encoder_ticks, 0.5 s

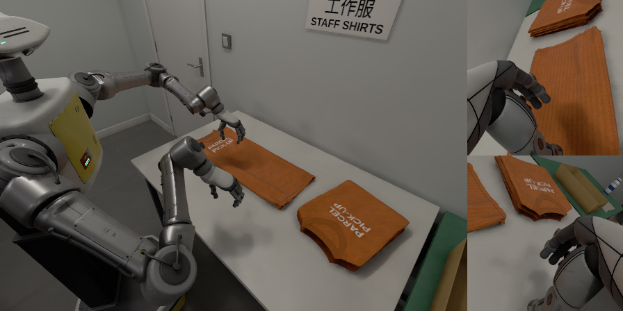R joints 48 41 -63 131 25 -116 108, 551 -143 164, 3 2 -100, 87 -49 2, 61, tips 12 12 134, 25 90 135, 6 90 135, -11 90 132. L joints 56 64 -67 117 51 -53 44, 645 209 163, -1 0 -100, -87 49 1, 62, tips 12 -12 134, 25 -90 135, 7 -90 135, -11 -90 132. Torso joints 765. Base. Camera 467 -680 792, 16 76 -63, 97 -22 -2
2593,2515,1336,3543,2337,730,3279,61,12,12,134,25,90,135,6,90,135,-11,90,132,2681,2781,1289,3377,2628,1448,2552,62,12,-12,134,25,-90,135,7,-90,135,-11,-90,132,765,0,0,2048

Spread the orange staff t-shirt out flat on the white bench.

2840,2403,1178,3407,2560,728,3575,62,12,12,134,25,90,135,6,90,135,-11,90,132,2764,2763,1273,3219,2864,1522,2258,62,12,-12,134,25,-90,135,7,-90,135,-11,-91,132,765,0,0,2048
